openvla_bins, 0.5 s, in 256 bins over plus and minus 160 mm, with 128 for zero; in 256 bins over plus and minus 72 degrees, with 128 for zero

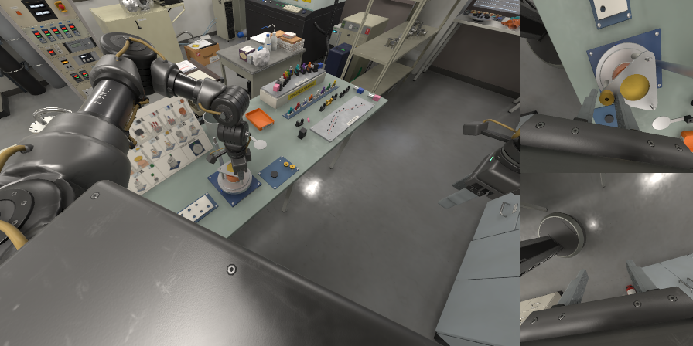R 460 49 409, 0 57 82, 80 -49 34, 69. L -76 -1 669, 0 56 83, -23 -80 55, 32. Base. Camera 1547, 0 -57 -82

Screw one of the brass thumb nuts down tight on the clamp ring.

128 128 128 128 128 128 160 128 128 128 128 101 89 28 128 128 128
